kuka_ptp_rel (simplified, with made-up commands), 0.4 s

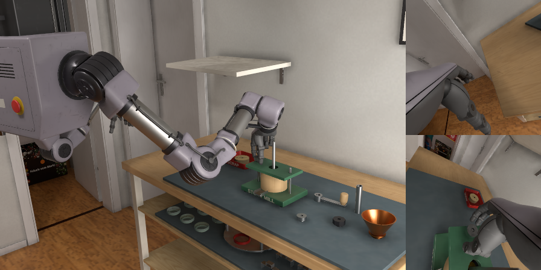R joints 23 33 93 56 -86 -33, 551 -395 128, -2 1 -100, 77 63 -1, 49, tips 15 15 124, 23 79 125, 5 80 125, -11 40 64, -27 38 57. L joints 21 2 108 2 -92 1, 556 281 150, 0 0 -100, -100 0 0, 96, tips 15 12 123, 26 -105 124, 5 -106 125, -16 -106 122, -40 -102 103. Torso joints 524. Base. Camera -636 -1012 641, 77 55 -30, 57 -82 -5

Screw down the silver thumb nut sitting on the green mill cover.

R: PTP_REL {A1 1.00, A2 -1.63, A3 -0.31, A4 -2.11, A5 -0.49, A6 -0.33}
R: GRIP(50.2)
R: SET_ring({ring_x 0.1, ring_y -0.5, ring_z 1.2})
R: SET_little({little_x 0.2, little_y -0.5, little_z 1.7})
L: PTP_REL {A1 0.08, A2 0.06, A3 -0.07, A4 0.05, A5 0.01, A6 0.01}
